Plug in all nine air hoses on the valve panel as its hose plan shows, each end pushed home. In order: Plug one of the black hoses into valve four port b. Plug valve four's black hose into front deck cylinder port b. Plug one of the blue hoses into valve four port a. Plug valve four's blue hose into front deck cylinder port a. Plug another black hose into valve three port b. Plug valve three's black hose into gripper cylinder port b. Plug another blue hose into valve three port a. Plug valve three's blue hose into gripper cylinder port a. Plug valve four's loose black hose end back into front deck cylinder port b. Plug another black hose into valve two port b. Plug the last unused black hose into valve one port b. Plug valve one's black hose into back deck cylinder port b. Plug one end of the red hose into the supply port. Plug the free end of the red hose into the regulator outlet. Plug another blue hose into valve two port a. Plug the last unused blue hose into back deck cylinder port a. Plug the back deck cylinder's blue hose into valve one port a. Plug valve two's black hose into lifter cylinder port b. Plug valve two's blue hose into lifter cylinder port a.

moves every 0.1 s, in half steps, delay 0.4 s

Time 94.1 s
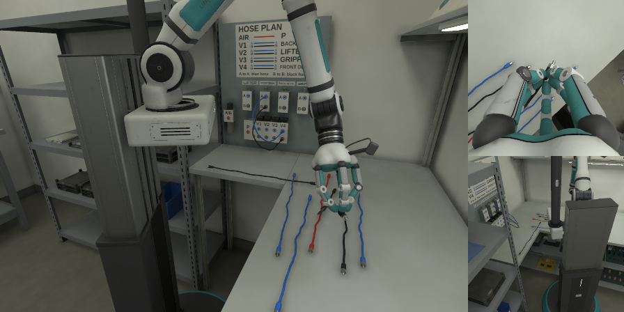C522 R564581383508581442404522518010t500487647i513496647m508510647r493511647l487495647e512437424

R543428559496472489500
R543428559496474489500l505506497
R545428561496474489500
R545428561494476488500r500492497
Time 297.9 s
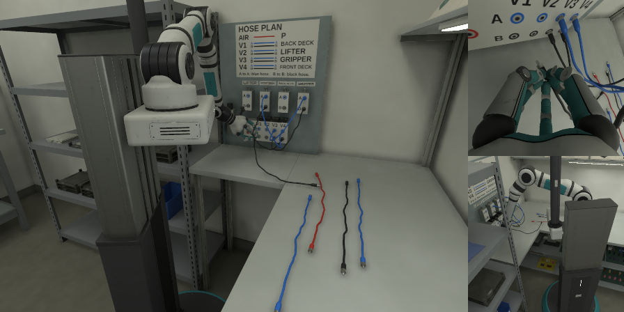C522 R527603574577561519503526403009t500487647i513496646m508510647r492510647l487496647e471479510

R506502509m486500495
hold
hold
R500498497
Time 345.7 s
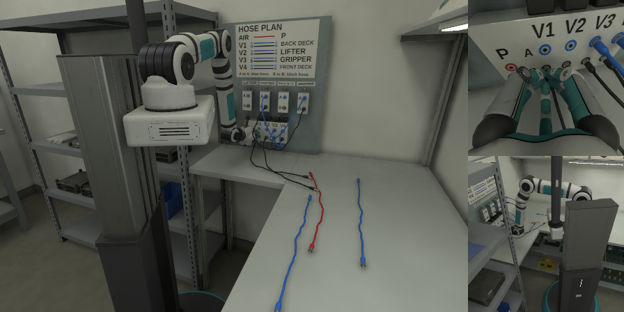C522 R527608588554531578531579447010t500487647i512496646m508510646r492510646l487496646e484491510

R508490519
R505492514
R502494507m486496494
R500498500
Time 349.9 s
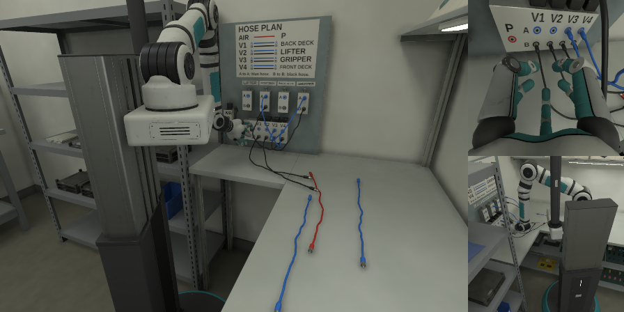C522 R514596560562550560531554422046t500469647i529490647m518525647r482525647l471490646e470464503

R500500423469516502500
R511498428471520506500
R520498433472524507500
R529500441477528508500
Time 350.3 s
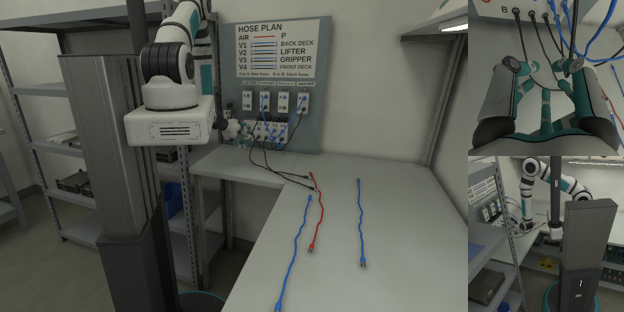C522 R512596542570560540525532408046t500469647i529490647m518525646r482525647l471490646e466457500

R537500450483530510500
R545500459488530513500
R551500465492530514500
R556500472496532515500
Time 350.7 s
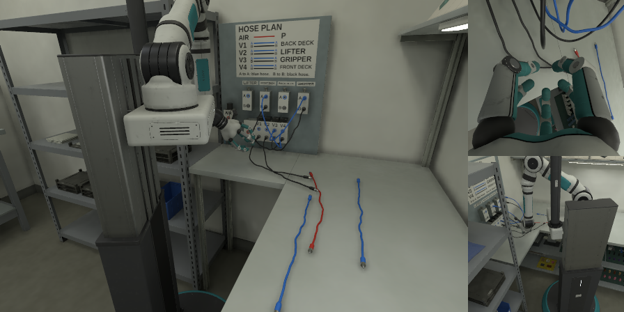C522 R515596526572568515509512401046t500469647i529490647m518525647r482525647l471490646e468453497

R561498478501532516500
R566498485504532515500
R571498488506532515500t500502500i498501500m499499500r501499500l501500500
R574500490509530514500t500501500m500499500l500501500
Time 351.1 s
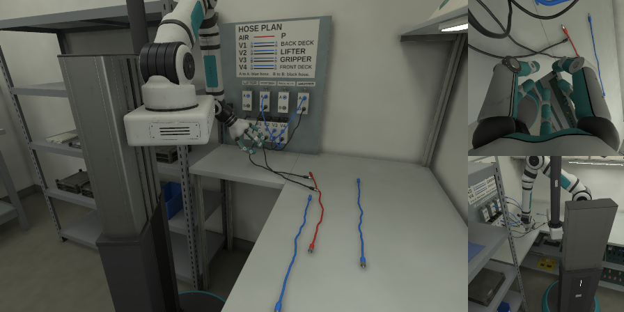C522 R525597517565575493486503401046t500469647i529490647m518525647r482525647l471490646e478451493

R577500490512528514500t500504498i494502498m497495498r503495498l505502498
R580498490515528514500t500502500i498501500m500499500r501499500l500500501
R579498491518526513500t500499500
R569498491516520509500t500502500i497501499m498498499r502498499l502500499
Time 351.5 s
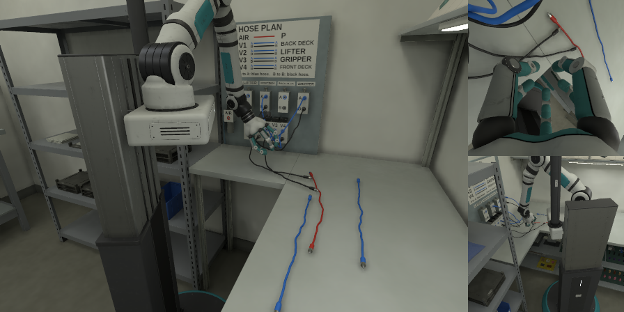C522 R541597515552583481461503408044t500470647i528491647m518525646r482525647l471490646e490452488

R554498491512516507500t500501500i501500500m500500501r500500501l501500500
R536498495511512506500i498500499m499499499r501499499l502501499
R524498495508506503500t500503499i495502498m497496498r503495498l506502498
R512498497504504501500t500500501i501500500m500500501r500500501l501500500
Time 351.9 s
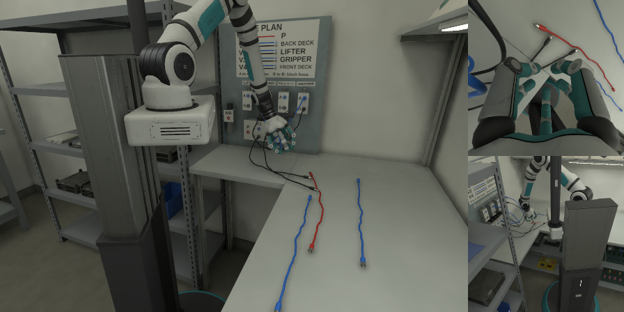C522 R558598513539590482443508418041t500471646i526492647m517523646r484523646l472491647e502454482

R504498498i502499501r499501501l500500501
Rt500498501m501502502
Ri502499501
hold
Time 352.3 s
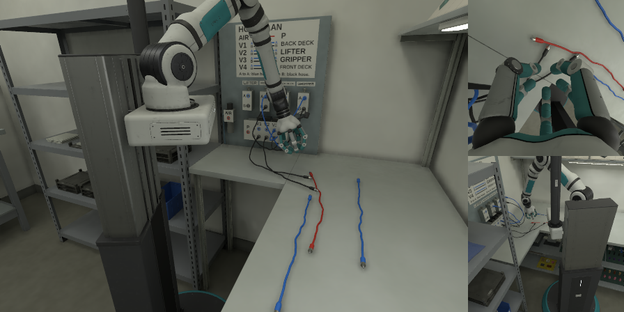C522 R566598512534593485436511424034t500474646i522493645m515521645r486520645l476492645e506455480

hold
R505512496498500496500t500501500i499500500m499499500r500499500l501500500
R510530493495498494500t500505498i495502498m496495497r503495498l505502498
R516548492494498491500t500502500i499500500m499498500r501499500l501500500
R520560490494498488500t500502499i498501499m498498499r501499499l502501499
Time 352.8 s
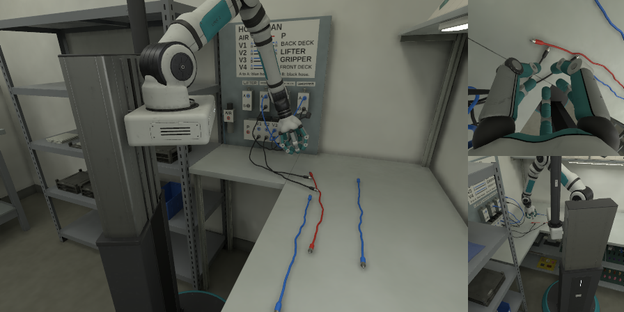C522 R566598512534593485436511424038t500473647i525492646m516522647r484522646l474492647e506455480

R522568487494498485500t500504499i495502498m497495498r503496498l505502498
R525570486495496484500t500501500i501500500m500499500r500500501l500500501
R520562487498496486500t500503499i497501499m498497499r502497499l503501499
R513548490t500497501i503499502m502503502r499502502l497499502
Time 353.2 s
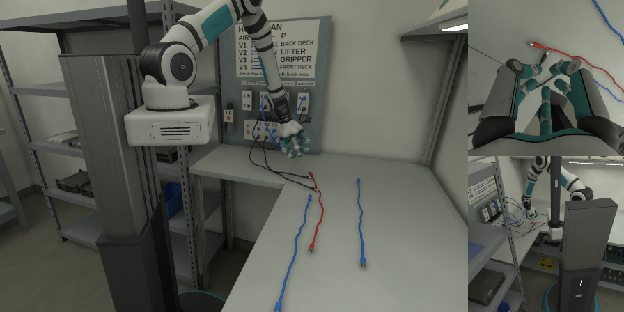C522 R570606511539590482437512423032t500475646i523492646m514520646r486520646l477492646e510464484

R506532495501500496500t500498501
R504522495
R500514497r499501500
R500508497t500501500i499500500m499499500r501499500l502501500
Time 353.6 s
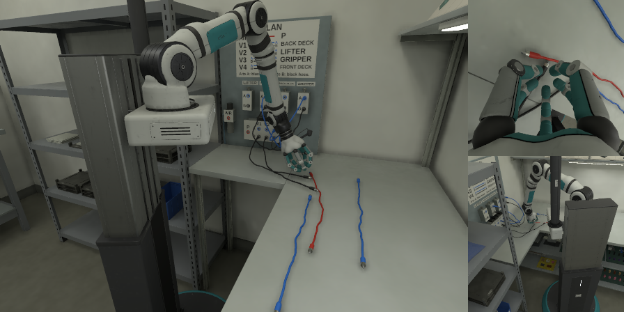C522 R575621509548586480440515421028t500478645i521493645m513517645r487518645l479493645e514477488

R498504499t500502499i497501499m498497499r502497499l504501499
R496504499t500505498i493502497m495494497r505493497l507502497
R493504500t500506497i491503496m495493496r505492496l508503496
R493502500t500504499i495502498m497496498r503496498l504502498
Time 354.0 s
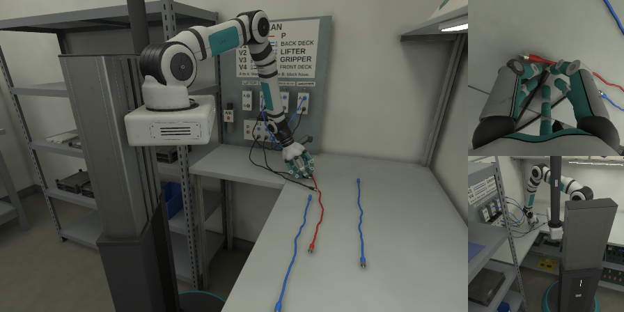C522 R576626509549585480440516421032t500476647i523492647m514520647r486520647l477492647e515481489

R496502499t500503499i496501498m498497498r502497498l504501498
R496500499t500496502i505498503m503504503r497503502l496499502
Rt500499502i502499503m501501503r499500503l499500503
Rt500501502
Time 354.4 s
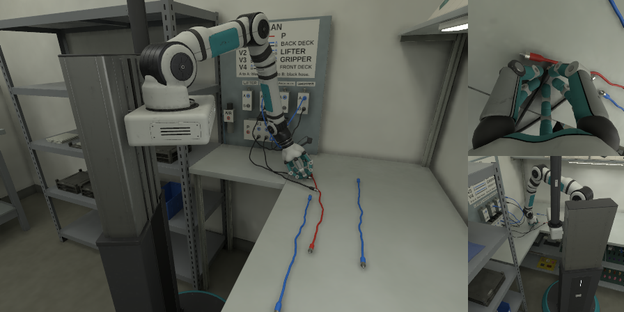C522 R575627509549585480440516421019t500481644i516495644m510514644r490514644l484494644e515482489

R497500498i498501501m499498501r500499502l500501502
Rt500504500i496501500m497496500r501497501l502502501
Rt500505500i496501500m497496500l503502501
Ri496502500
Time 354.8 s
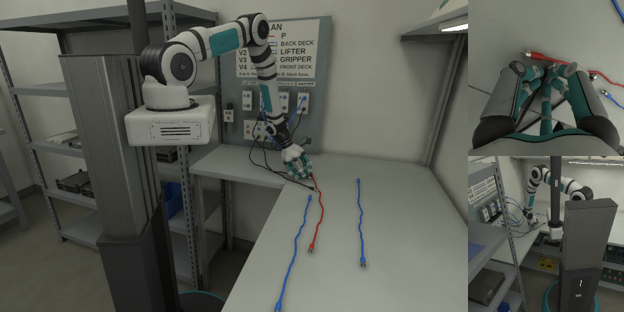C522 R575627509549585480440516421021t500480646i518494646m511515646r491514645l484494645e515482489

Rt500503499i496501498m498497498r501496498l503503498
Rt500506497i491503495m494492495r504491495l508504495
Rt500506497i491503496m494492495r505490495l509505495
R498498499t500504498i494502497m496495497r503491496l507504496
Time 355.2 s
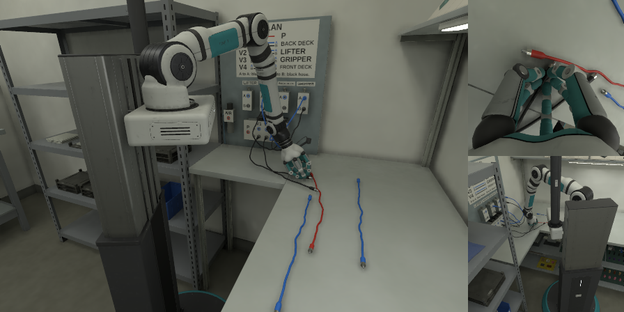C522 R575627509549585480440516421013t500485646i515495646m508512647r493513647l487494646e515482489

R497494498r503492496
R497490498
R496484499
R492474501t500499502i502500502m501503502r498499501l498501501
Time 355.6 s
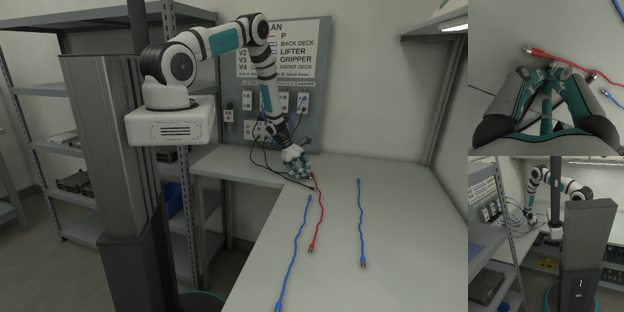C522 R575628509549585480440516421007t500488645i511496645m506508645r494512646l488494646e515482489

R489462502t500499500i500501500m500501500r500496499l501503499
R488450503t500504498i495502497m496496497r503492496l507504496
R485442504t500501500i500500501m500501501r499498499l501503500
R488448503t500500501i501500501
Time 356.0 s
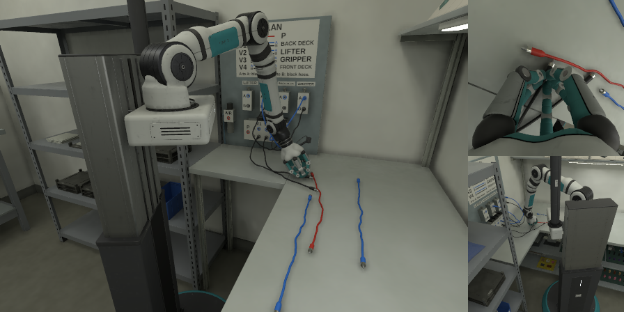C522 R575625509549585480440516421007t500488645i511496645m506508645r494511646l488494646e514479489

R489460502m501502501
R493476500r499497499l502503499
R498488499r499496499l502503499
Rr499495498
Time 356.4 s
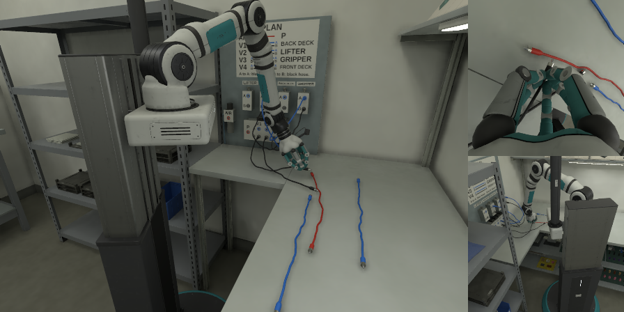C522 R572614510549585481440516421009t500488646i512496646m507509646r493512647l487494647e510469487

Rl503503498
R497498498r499494498
Rl503504498
Rr499493498
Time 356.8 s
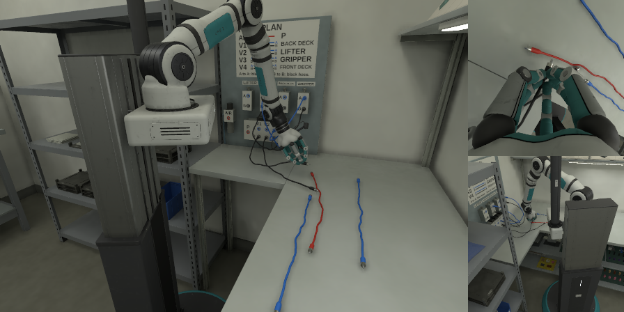C522 R571610511549585480440516421011t500487647i513496647m508510646r492513648l486495648e509467487

Rl503504498
R497488500502496501500r499492497
R495474504506490502500l504504498
R491458508512484504500r499492497l504505497
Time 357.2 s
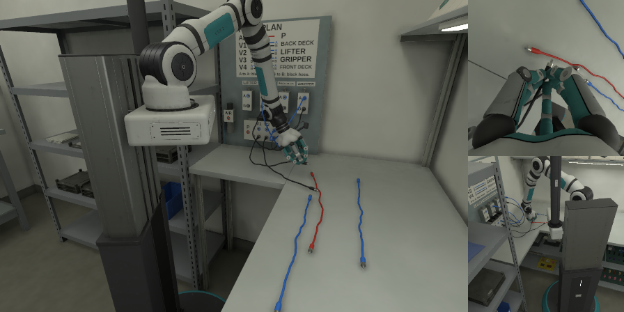C522 R571610511549585480440516421011t500487647i513496647m508510646r493513647l487495647e509467487

R490444513515480506500
R488434516517476508500r499491497
R487428518520472507500
R487426518521470506500l504506497
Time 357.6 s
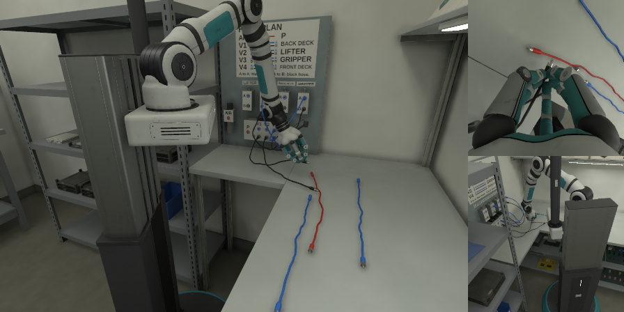C522 R570607512549586485444518419010t500487647i513496647m508510646r493512647l487495647e507461484

R486424519521470506500r498491496l505506497
R487424520521470506500l505507497
R487426520520472503500
R491442516517476500500
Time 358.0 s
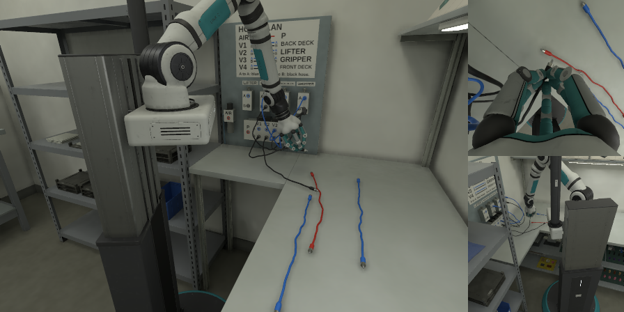C522 R568592517545589507460527412010t500487647i513496647m508511646r493511647l487494647e503447473

R493464510512484501500l505507497
R494480505506490502500r498490496
R495484504504492501500l505508496
R495480504504492501500
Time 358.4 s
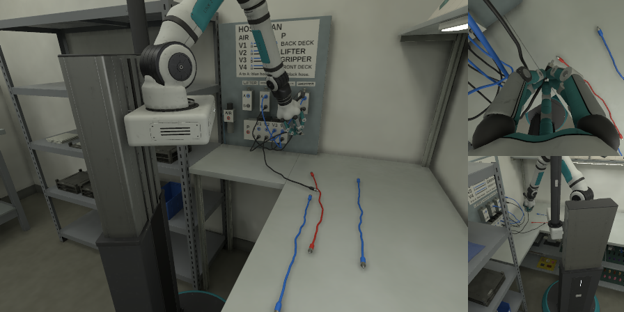C522 R565576522539587529479540411010t500487647i513496647m508511646r493511647l487495647e497437463

R495478504504492501500
R494480505504492501500
R493474510506488502500r498489496
R491458518512478501500
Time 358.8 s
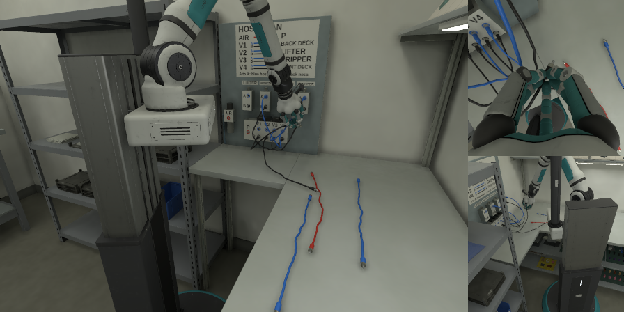C522 R565571524536586537486544411010t500487647i513496647m508511646r493511647l487495647e496435461

R491448526514470501500l505509496
R491450533514466501500
R491458538514466501500r498489496
R493466542513466500500l506509496
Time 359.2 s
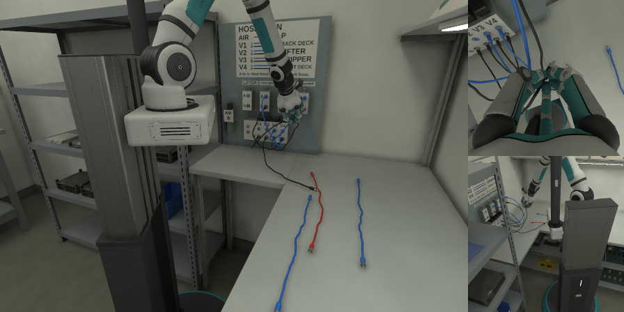C522 R563565527531584544494548412010t500487647i513496647m508511646r493511647l487495647e494432458

R494478548512464501500
R495494556509464502500
R497506565509466502500r498488496l506510496
R496514572509466502500
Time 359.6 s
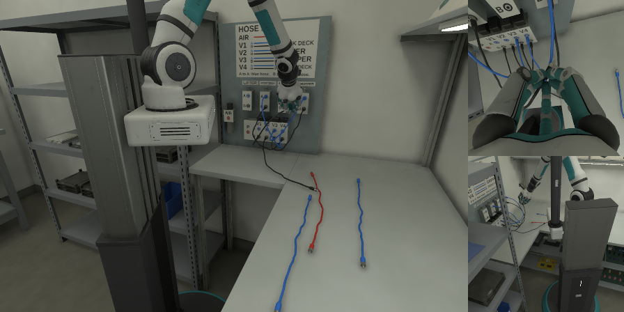C522 R561555536518579559515557419010t500487647i513496647m508511646r493511647l487495647e495432456

R495524574508468499500r498488495
R496532572506476495500l506510495
R496534562505484496500
R498526546505492496500
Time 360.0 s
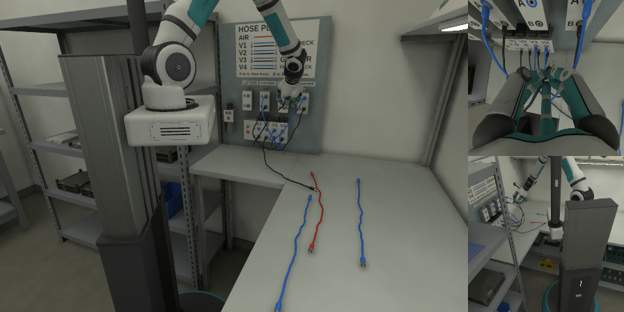C522 R560555550500575566535562430010t500487647i513496647m508511646r492511647l487495647e502440463

R502516531504496498500
R501506518r498488495l506511495
R501500508501500498500
R500498503
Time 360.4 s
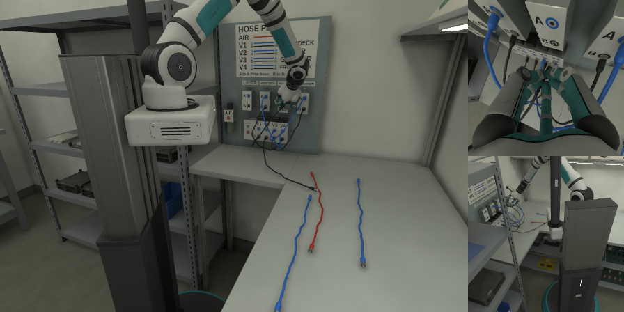C522 R559563565489573568548564439010t500487647i513496647m508511646r493511647l488495647e508450472

R499498502r498487494
Rl506511494
hold
Rr497487494
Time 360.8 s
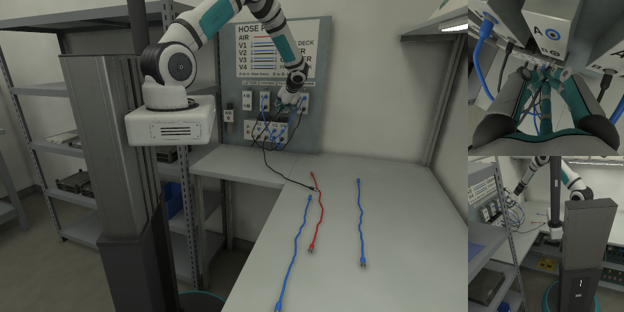C522 R560564569489572569549564441010t500487647i513496647m508511646r493511647l488495647e509452474

hold
hold
R500498500500492500500l506512495
R500500503502484501500
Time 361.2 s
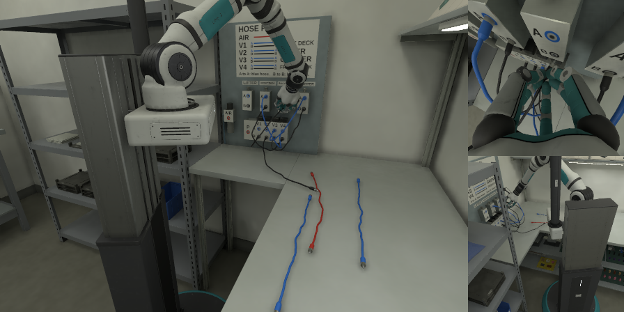C522 R560564570490572569549564441010t500487647i513496647m508511646r493511647l488495646e509453474

R501500506502482501500
R502500504502484501500
R502498504r498486495
R500498503
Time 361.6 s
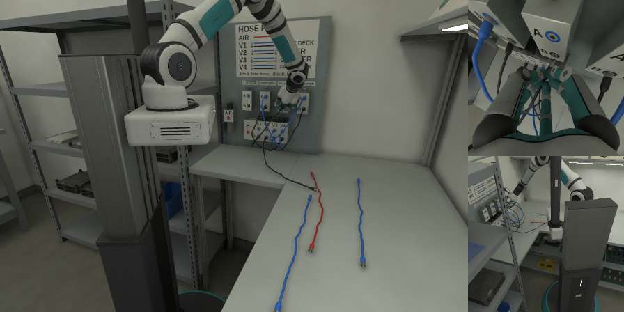C522 R560564570488572569551564442010t500487647i513496647m508511646r492511646l488495646e509453474

R498496503
R500496503
R502496504
R500496503503500500500
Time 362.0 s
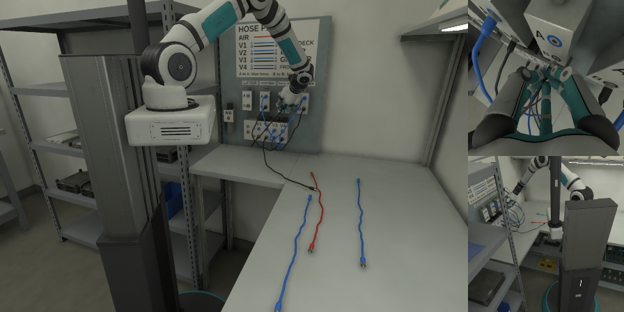C522 R561565572480571568556565448010t500487647i513496647m508511646r492511647l487496647e512458476

R499496502512506494500r499486494l507512494
R497498498523514490500
R495498496526518489500l508512494
R497498498526520489500r501486493l509512494
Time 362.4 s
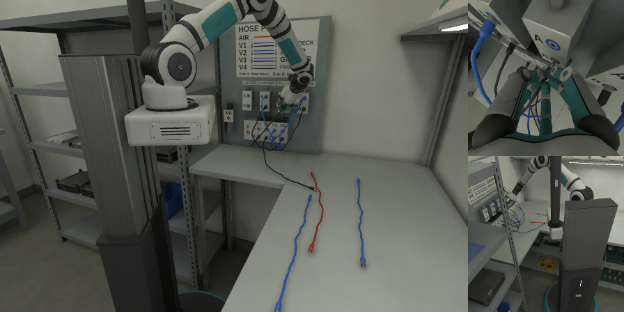C522 R561565573480571568556565448010t500487647i513496647m508511646r491511647l487496647e513458476

R497498498527520487500
R497498498528520486500l510511493
R498500499527520487500r502485493l510511493
R498500499527520487500r502485492
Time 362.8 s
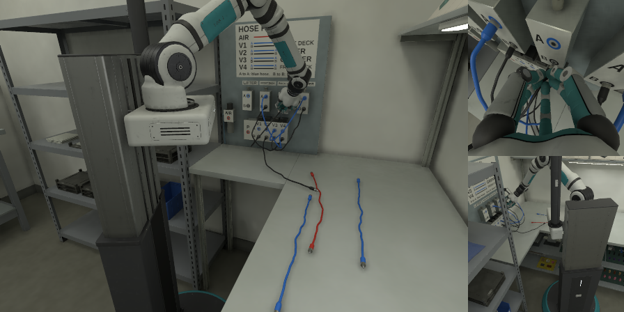C522 R561565573491560579555569453011t500487647i513496647m508511646r491511647l486496647e511455474

R499498502530520487500r503485492l510511493
R500498503527518487500l511511493
R502498501516512492500
R502496504508506496500r503485492l510510493
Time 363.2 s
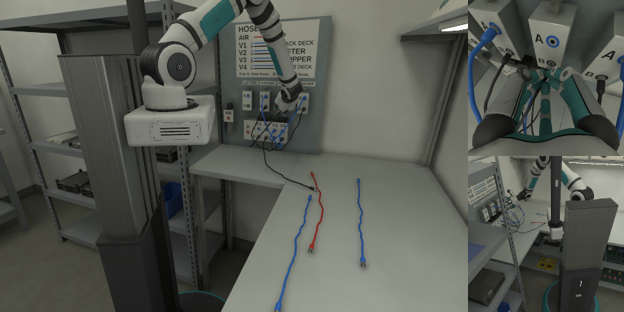C522 R560565572508544589555573459011t500487647i513496647m508511646r491511647l486497647e510455475

hold
hold
hold
Rl508510494
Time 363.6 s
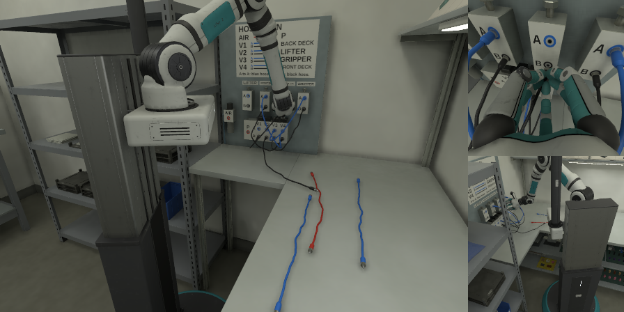C522 R560565571519531593555575464010t500487647i513496647m508511646r492511647l488497646e511458477

R502496507r501485493l507510494
R503496512
R504494518r500485493l507510495
R507492520l506510495
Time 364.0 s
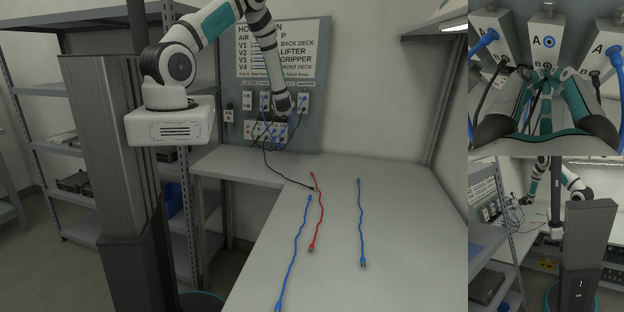C522 R560565571520530593555575464009t500487647i513496647m508511646r493511646l489496646e511458478

R510494523r500486494l506511496
R513496527l505511496
R513496527r499487495l504512497
Rr498487496
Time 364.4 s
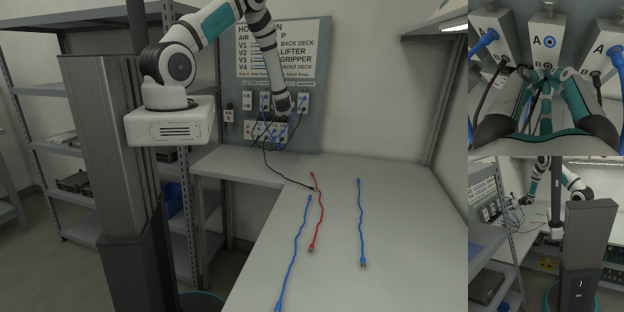C522 R560565572520530593555575464009t500487647i513496647m508511647r494510645l490496645e511458478

Rl503513498
Rl503514498
Rr498488497l502515498
hold
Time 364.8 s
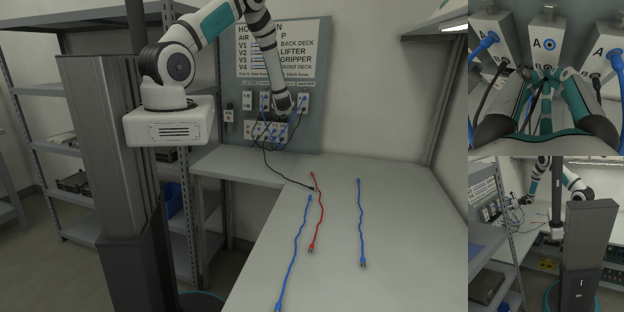C522 R561564573519530593555575464009t500486647i513496647m508511647r494509645l490494645e510458478

Rr497488497l501515498
Rl501516498
R507504518
R501512508r497489497l501517498
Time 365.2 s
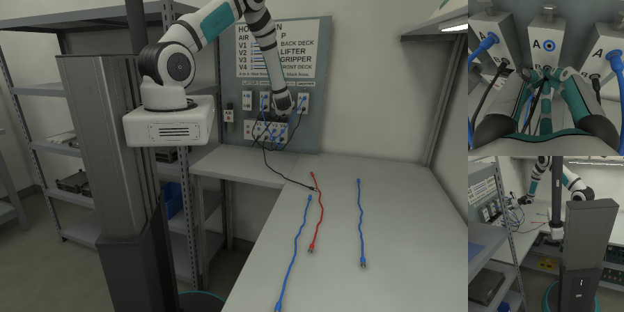C522 R561564573519530593555575464010t500486647i513496647m508511647r494509646l490494646e510458478

R501514506l500517498
Rl500517497
R505500514
R508496519
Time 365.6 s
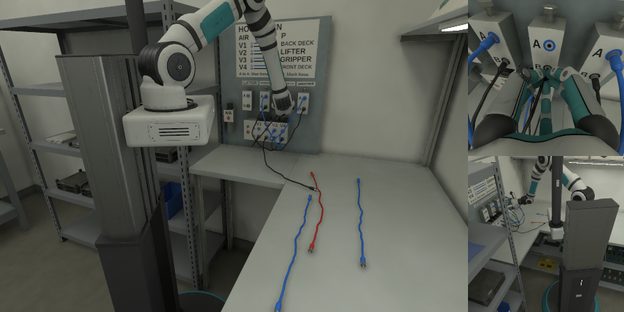C522 R560564572519530593555575464010t500486648i513496647m508511647r493510646l489494646e511458478

R509496524
R511496528
R512496531r500486495
R509496532l499513498
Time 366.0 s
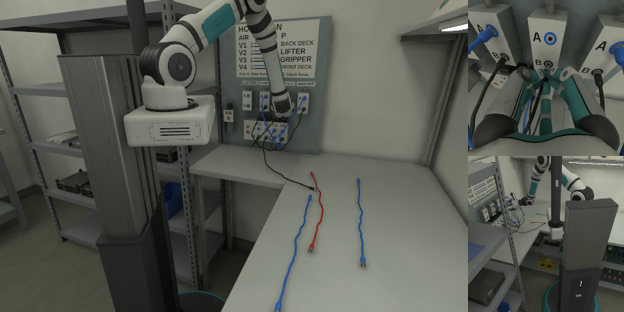C522 R560566572520530593555575464011t500487647i513496647m508511647r491511647l488496647e511459479

R506494532l497510500
Rm497498499r502488495l499508499
Rm498498499r503496497l500499500
Rm498498499r504498497l500497500
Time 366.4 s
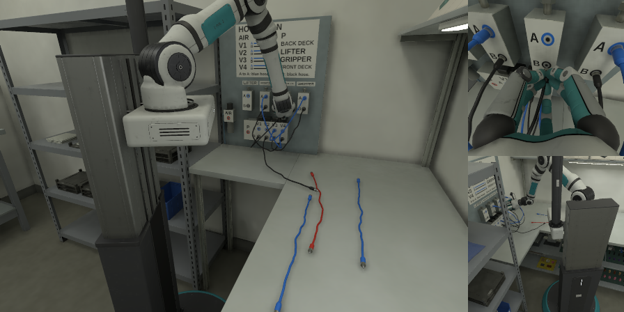C522 R562566573520530593555575464013t500487647i513496647m509512647r492514648l490502644e511460479

Ri499500500r504498497l501497500
Rm498498499l502497499
Rl503497499
Rt500501499
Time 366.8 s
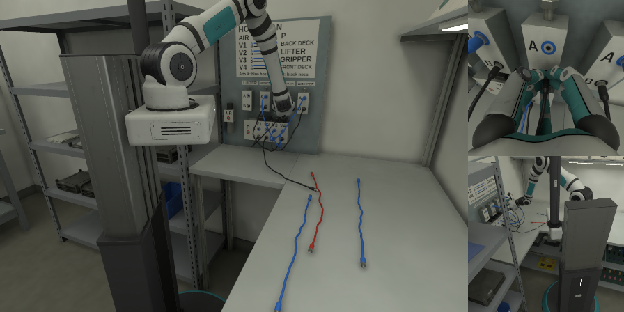C522 R562566578520529594556575465013t500487647i513496647m508511647r489512649l486501647e511461480

R498498499m499498499r502498499l503498499
hold
Rr502497499
Ri498501499l503500499
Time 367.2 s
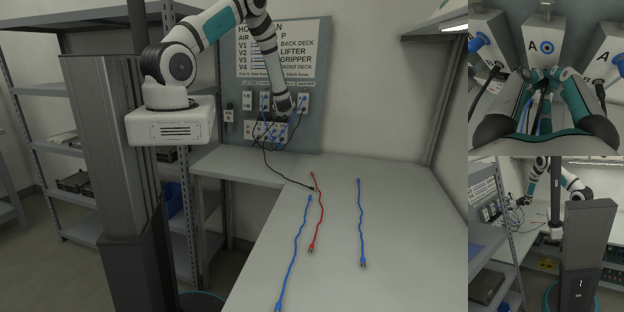C522 R562566577520529594556575465011t500487647i513496647m507511647r491512647l486496647e511461480

hold
Rt500502499r503497498l503501498
Rl504501498
hold
